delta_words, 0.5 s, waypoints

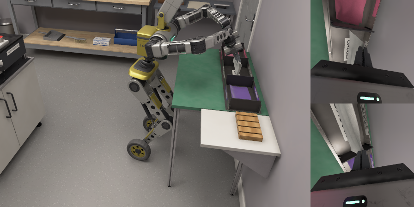R 583 830 1685, 53 85 -8, 84 -53 -12, 2. L 610 829 1883, 53 85 -6, 84 -53 -12, 3. Base. Camera 1002, 2 58 81, 100 -4 0

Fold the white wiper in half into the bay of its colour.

R right 80 down 32 near 14 tipnear 1 tipright 9 close 2 L right 80 down 32 near 13 tipnear 1 tipright 9 open 2 B500500500
